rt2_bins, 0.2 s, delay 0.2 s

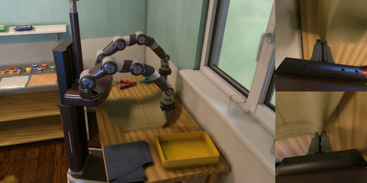R 561 -50 78, 4 2 -100, 95 30 5, 9. L 531 388 132, 6 2 -100, -96 -29 -6, 6. Base. Camera 509 -1489 1074, -10 87 -49, 99 12 1

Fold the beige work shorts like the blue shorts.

0 120 125 138 130 123 128 242 112 123 147 129 122 128 238 128 128 128
